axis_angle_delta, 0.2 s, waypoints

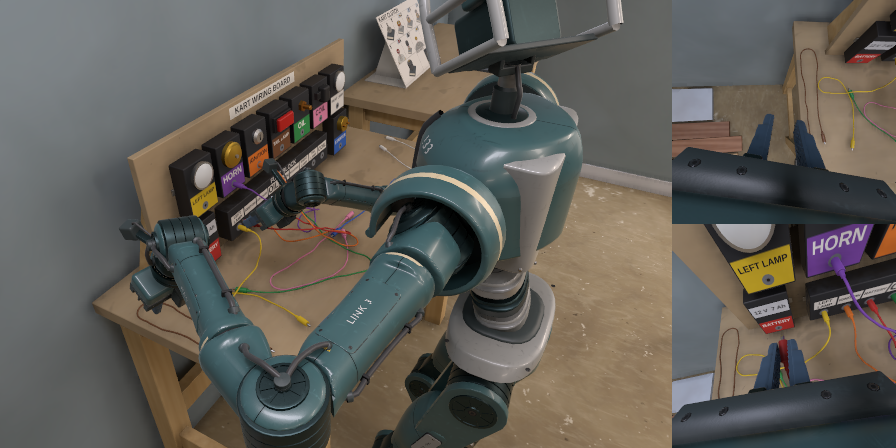R 529 25 191, 77 1 -64, -1 -100 -2, 12. L 444 367 273, 48 -12 -87, -25 -97 0, 28. Base. Camera -104 771 882, 39 -71 -59, -88 -48 -1

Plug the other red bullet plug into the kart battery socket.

right position: 0.8 0.6 -0.5; gripper: 0.0
left position: 0.0 0.0 0.0
base: 0.0 0.0 0.0
